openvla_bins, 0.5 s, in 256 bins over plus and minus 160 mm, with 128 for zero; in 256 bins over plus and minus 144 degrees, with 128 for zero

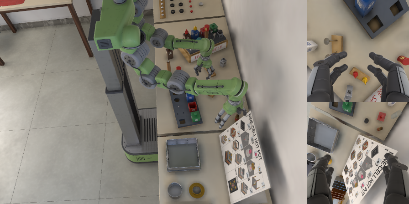R 395 78 1458, 11 56 82, 88 -43 17, 126, tips 18 -74 147, 18 74 147, -18 74 147, -18 -74 147. L 335 -186 1904, 7 61 79, -84 -39 38, 53, tips 18 34 147, 18 -34 147, -18 -34 147, -18 34 146. Base. Camera 1612, -11 -57 -82

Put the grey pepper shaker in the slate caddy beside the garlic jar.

128 128 128 128 128 128 255 128 128 128 128 128 128 128 128 128 128 128 128 188 69 172 123 110 103 107 128 128 128 128 128 128 128 128 128 128 128 128 128 128 128
